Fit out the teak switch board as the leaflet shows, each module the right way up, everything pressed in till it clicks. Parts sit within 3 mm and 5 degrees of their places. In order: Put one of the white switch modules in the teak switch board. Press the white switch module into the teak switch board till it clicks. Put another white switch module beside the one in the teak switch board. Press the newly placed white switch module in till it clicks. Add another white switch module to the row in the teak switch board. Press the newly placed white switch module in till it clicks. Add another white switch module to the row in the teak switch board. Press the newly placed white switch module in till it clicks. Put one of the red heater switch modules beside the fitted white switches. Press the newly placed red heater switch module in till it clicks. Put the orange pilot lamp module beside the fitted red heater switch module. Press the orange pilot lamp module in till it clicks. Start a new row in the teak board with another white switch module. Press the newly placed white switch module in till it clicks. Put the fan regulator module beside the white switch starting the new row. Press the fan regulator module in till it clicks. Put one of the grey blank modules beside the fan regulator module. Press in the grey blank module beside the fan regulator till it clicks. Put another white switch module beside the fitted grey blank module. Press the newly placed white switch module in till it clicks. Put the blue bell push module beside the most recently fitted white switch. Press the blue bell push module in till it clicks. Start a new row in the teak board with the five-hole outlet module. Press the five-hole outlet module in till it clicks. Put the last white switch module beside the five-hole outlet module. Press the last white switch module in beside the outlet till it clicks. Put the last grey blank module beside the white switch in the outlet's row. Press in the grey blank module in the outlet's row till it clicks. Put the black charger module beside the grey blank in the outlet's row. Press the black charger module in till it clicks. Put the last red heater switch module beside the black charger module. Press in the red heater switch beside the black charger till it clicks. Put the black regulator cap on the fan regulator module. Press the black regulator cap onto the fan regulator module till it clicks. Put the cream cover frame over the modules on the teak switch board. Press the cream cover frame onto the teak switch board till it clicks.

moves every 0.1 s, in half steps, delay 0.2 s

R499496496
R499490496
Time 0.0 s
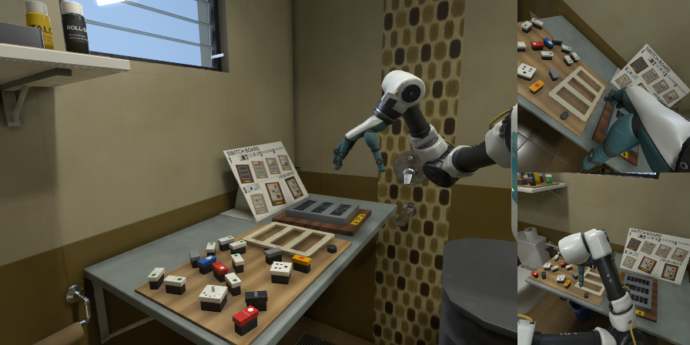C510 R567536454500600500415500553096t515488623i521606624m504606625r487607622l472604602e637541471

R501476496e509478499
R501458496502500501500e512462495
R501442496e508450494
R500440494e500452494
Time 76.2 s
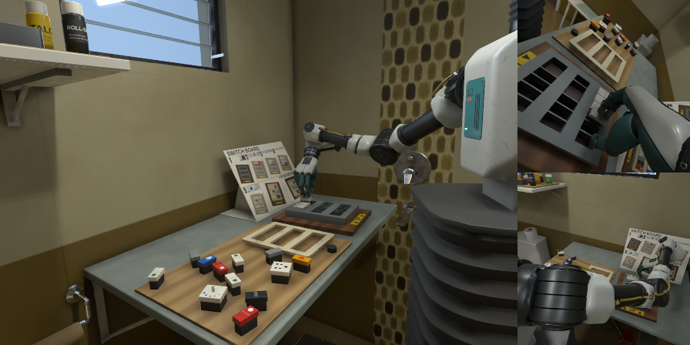C510 R548576544500600499445499416035t515521624i524572625m506572625r490540563l479539557e608529505

R501526496r500500502
R501528496l501500502
R501530496
R501532496
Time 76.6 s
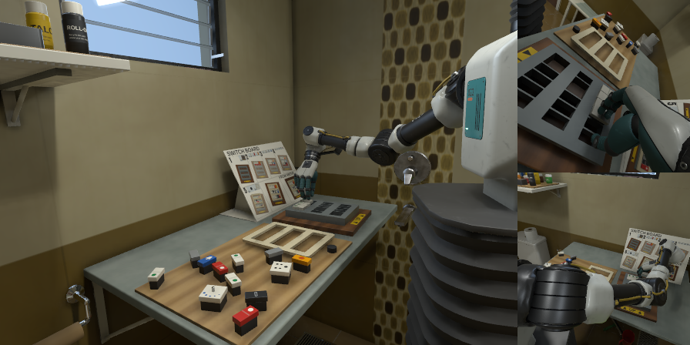C510 R548579544499600499445499416034t515521624i524571625m506571625r490540565l479539559e607529504

R501530498i499502501m500502501
R503532499503500497500i499503501
Ri499504502m500503502
Rm501504502
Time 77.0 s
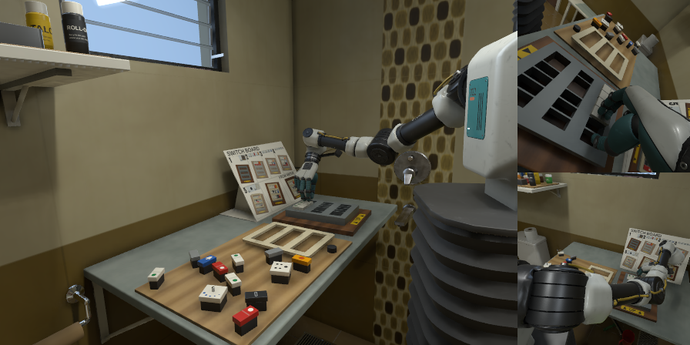C510 R548581543498600498445497416033t515521624i524570624m506570624r490540566l479539560e605529503

hold
Ri500505502m501504502
R501518498
R501494498i500505502
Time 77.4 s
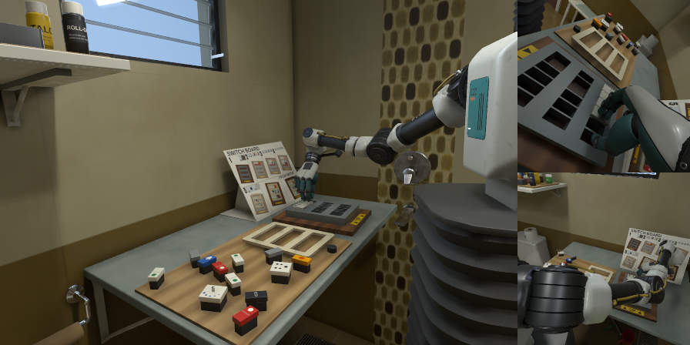C510 R548581544498600498446497416034t515521624i524571624m506571624r490540566l479539560e604529503

R501464490i500505502m501504502
R502430475503496499500m501503502
R505424447502490501500i500498500m500499500
R507450412500484500500i500497499m499497499
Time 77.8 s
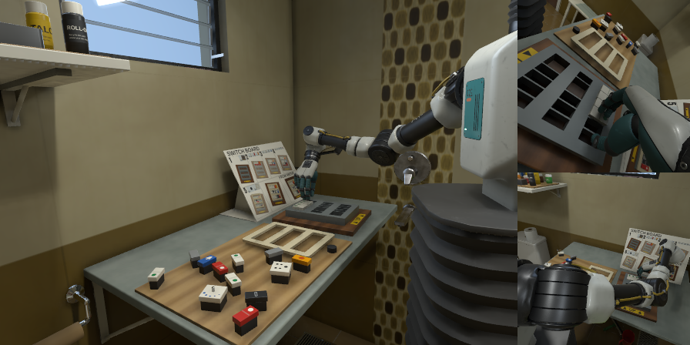C510 R548577544500600499445499416038t515521624i524575627m507575626r490540566l479539560e607530504

R512482386498480499500i500497499
R510496379497478501500
R510498377495476503500
R510498379495476503500
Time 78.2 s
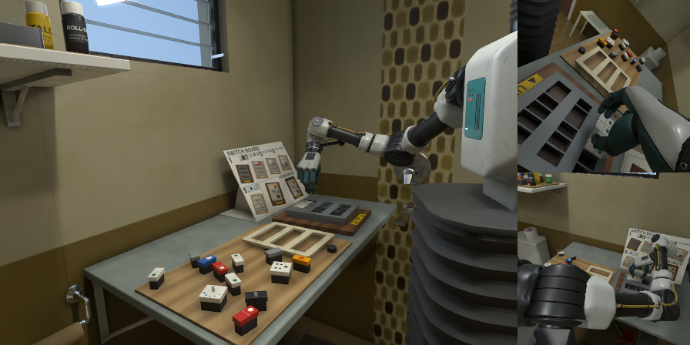C510 R550569526500600499455499410036t515521624i524572626m506572626r490540566l479539560e620531506

R508498377496476501500
R508498378496478501500
R507496393496480501500
R507498412496484501500
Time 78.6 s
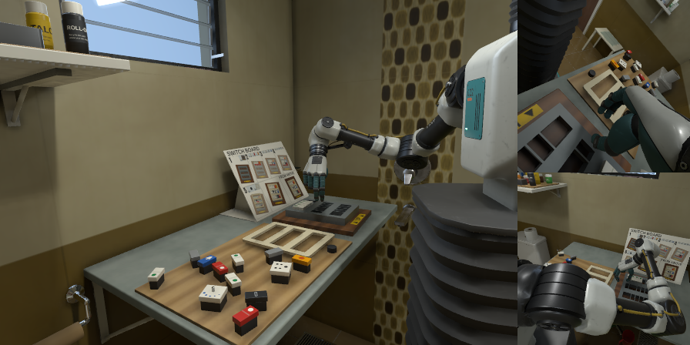C510 R552569499499600497472497404036t515521624i524572626m506572626r490540566l479539560e630536503

R504498442497490501500
R500498473
R500496494498498499500
hold
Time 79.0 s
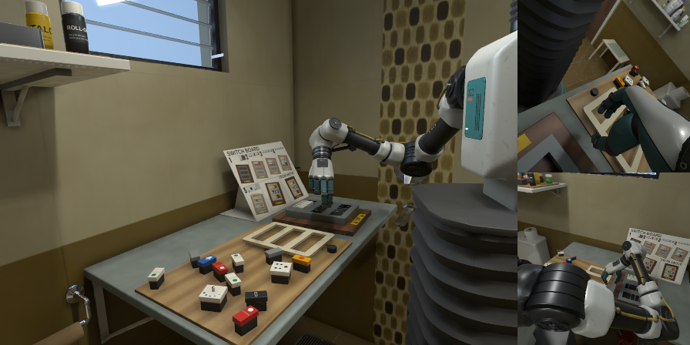C510 R553569487499600496480496402036t515521624i524572626m506572626r490540566l479539560e630540500

hold
R499498497
hold
B500500502
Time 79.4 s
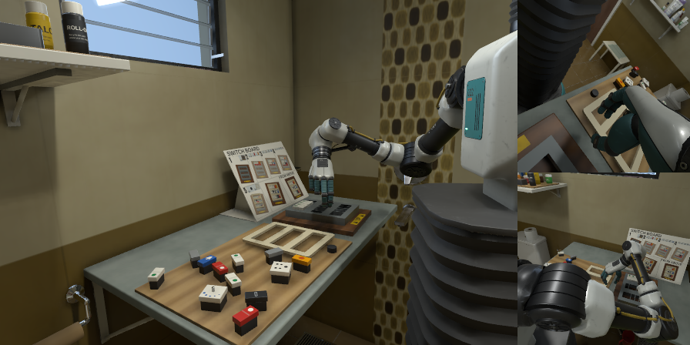C510 R553569487499600495481495402036t515521624i524572626m506572626r490540566l479539560e630540500

B501501509
B502502519
B503503529
B503503539
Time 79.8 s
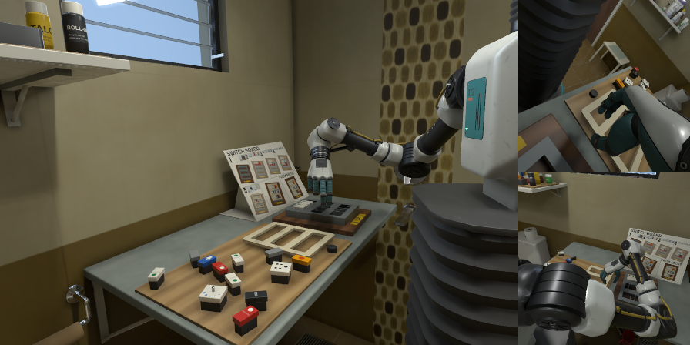C510 R551569486499600495482495402036t515521624i524572626m506572626r490540566l479539560e628540500

B504504548
B505505556
B506506563
B507507570
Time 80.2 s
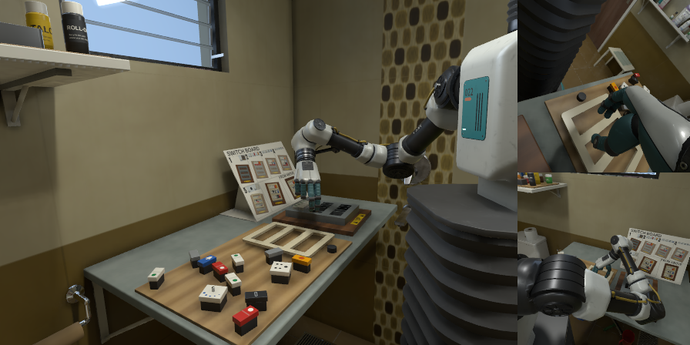C510 R536569474500600495497495400036t515521624i524572626m506572626r490540566l479539560e609541499

B507507575
B507508579
B507508581
B507508582
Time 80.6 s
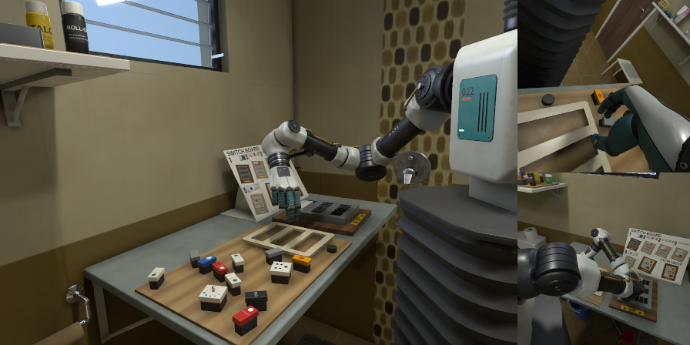C510 R518569454501600495515495401036t515521624i524572626m506572626r490540566l479539560e590541494

B507508583
B507508582
B507507578
B507507575
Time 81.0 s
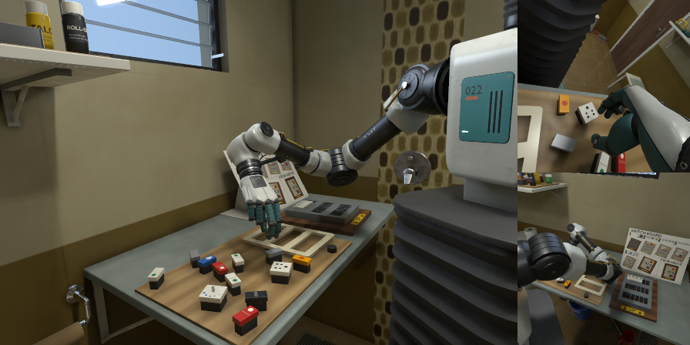C510 R501569422502600495541495409036t515521624i524572626m506572626r490540566l479539560e556541477

B506507570
B506506564
B505505556
B504504547
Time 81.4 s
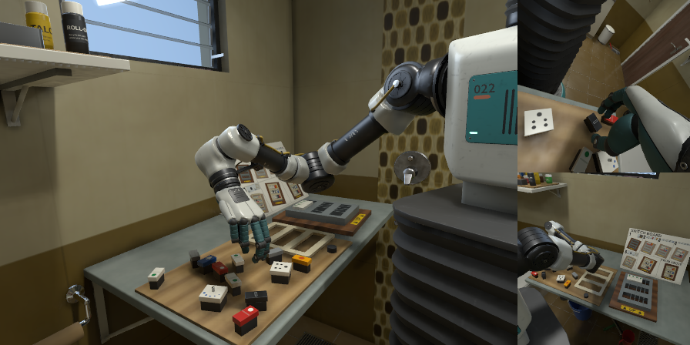C510 R494569397503600496558495418036t515521624i524572626m506572626r490540566l479539560e540541464

B504504539
B503503530
B502502519
B501501509
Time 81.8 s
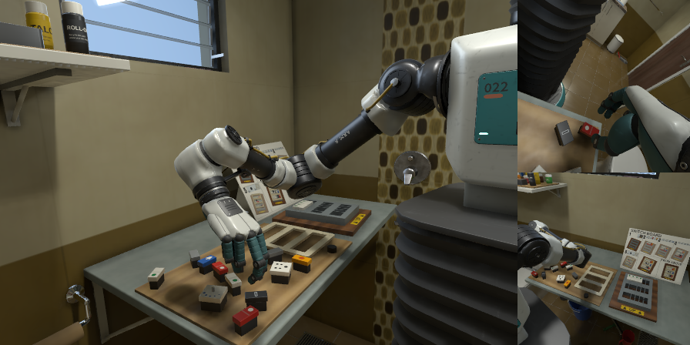C510 R492569378504600497569495427036t515521624i524572626m506572626r490540566l479539560e526540448

hold
hold
R501518503500502500500t500497500i500503499m500504499
R499540502t500496500i500504499
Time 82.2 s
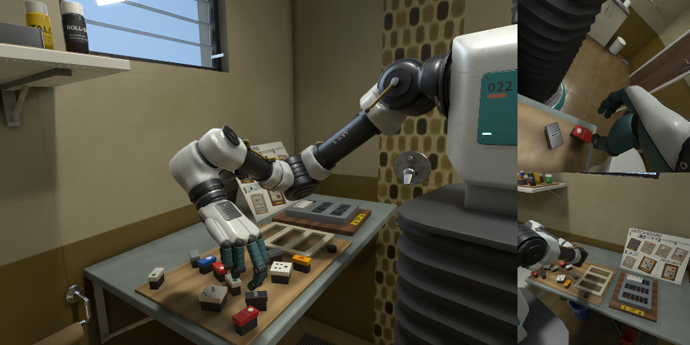C510 R492569375504600496570495429036t515521624i524572626m506572626r490540566l479539560e525540446

R499550502500502500500i500503500m500503500
R500546500
R500542500
R501536498
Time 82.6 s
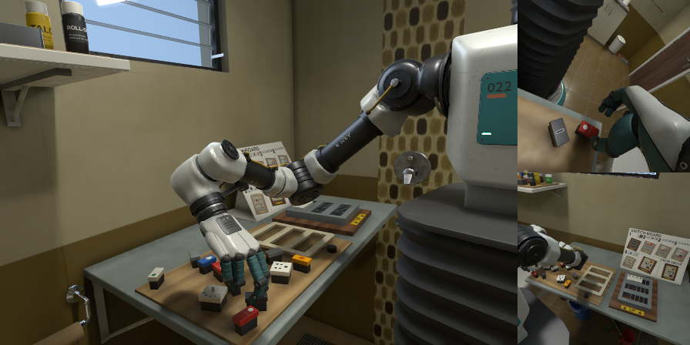C510 R491578376504600496569495427043t515518624i524576625m506576625r490540566l479539560e528545445

R503528499
R503522499
R502520501
R503516499
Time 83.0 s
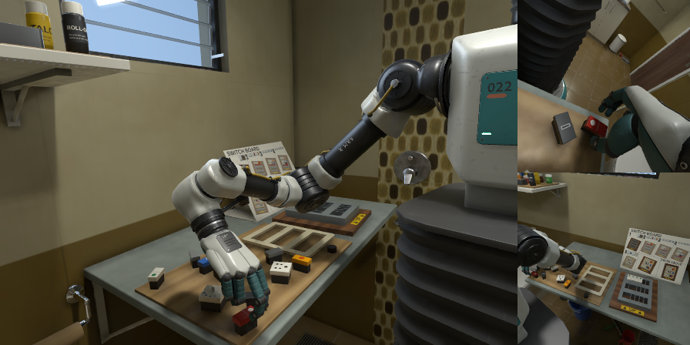C510 R491584376504600496569495428043t515518624i524576625m506576625r490540566l479539560e530548443

R503508499
hold
hold
R501498498500502500500
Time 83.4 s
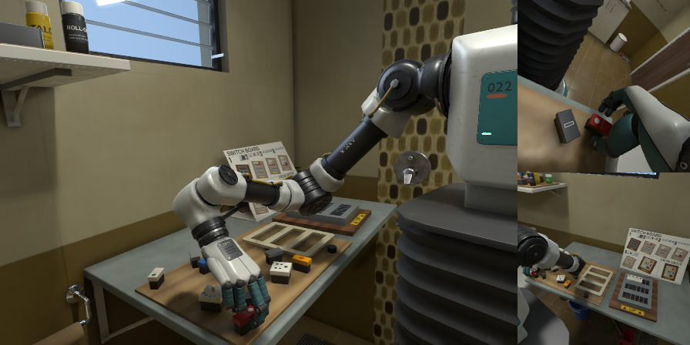C510 R491588376504600496569495428043t515518624i524576625m506576625r490540566l479539560e531550442

hold
hold
R501496498t500512500i500488500m500488500
Rt500513500
R499498497t500512500i500487500m500487500
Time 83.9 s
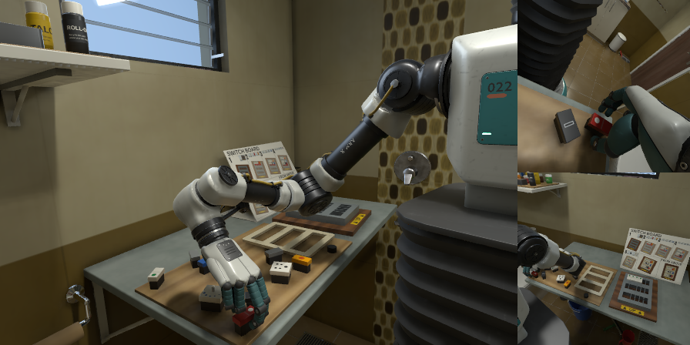C510 R491588376504600496568495427043t515518624i524576625m506576625r490540566l479539560e532550442

R501498498t500503500i500494500m500494500
Rt500502499i500498499m500498499
Rt501511497i499496498m500496497r500500498l500500498
Rt502520494i498493497m500493496r500500497l500500497
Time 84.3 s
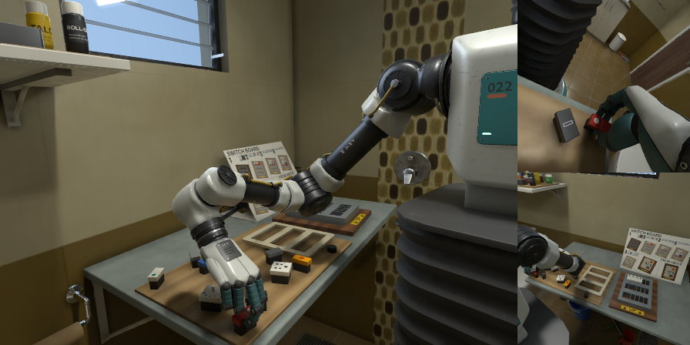C510 R491588376504600496568495427020t515528625i524563626m506563626r490540566l479539560e531550441

Rt502521493i498491497m499491496r500500497
Rt502521493i499490497m499490496r500500497l501500497
R503494499i499489497r500500497
R503474499r500500497l501501498
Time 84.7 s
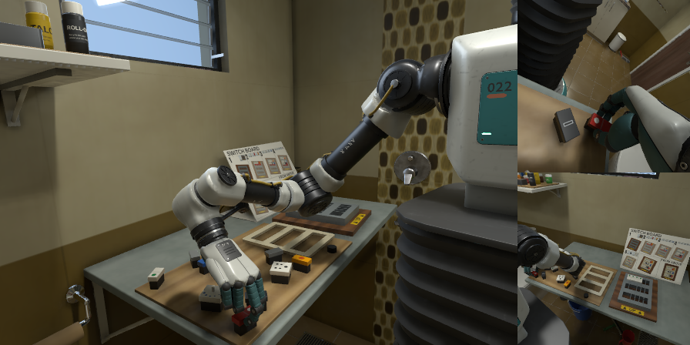C510 R491588376504600496568495427017t515530624i523563625m506563625r490540563l479539557e531550441

R503448499r500500497l500500498
R500420500502502501500
R495410503502506501500r500501498l500500498
R480428508506524500500
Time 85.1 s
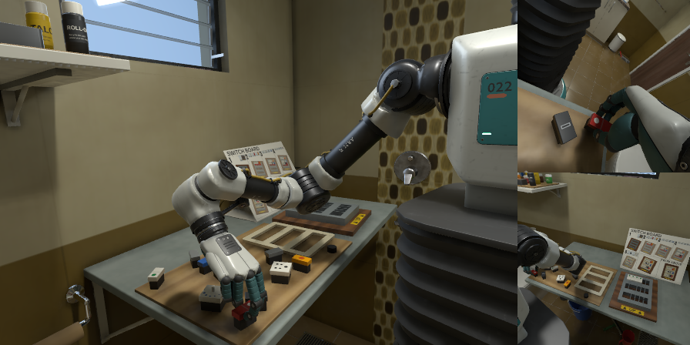C510 R491582376504600496568495427017t515530624i524563625m506563625r491540559l479540554e528545444

R467458517513544498500
R457484522518556495500r499501498l500501499
R453494523518560495500
R450498524518562497500
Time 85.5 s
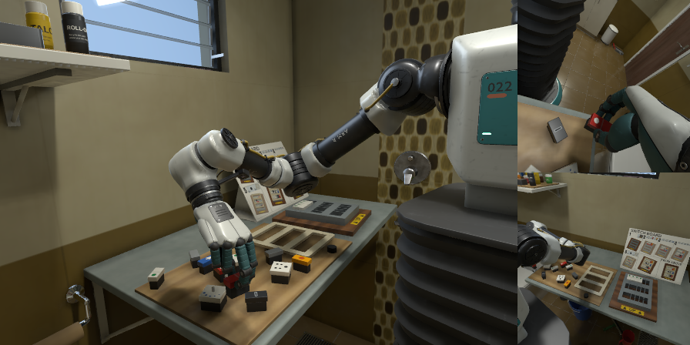C510 R487570378504600501556499417017t515530624i524563625m506563625r491541558l479540553e524538450

R452498524518560497500r500502499l500501499
R452498524520562498500
R455496523518562497500
R455496523517562499500
